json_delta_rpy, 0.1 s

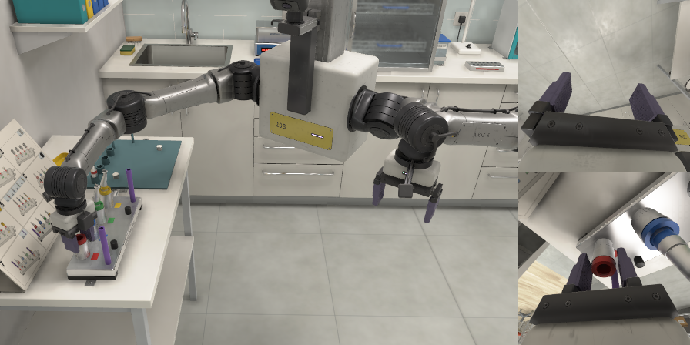R 677 -298 81, 0 0 -100, -99 -10 0, 41. L 399 398 303, 0 0 -100, 0 -100 0, 94. Base. Camera 1210 562 851, -72 -45 -53, -54 84 2

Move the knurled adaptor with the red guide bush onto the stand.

{"right": {"grip": 0.01}}
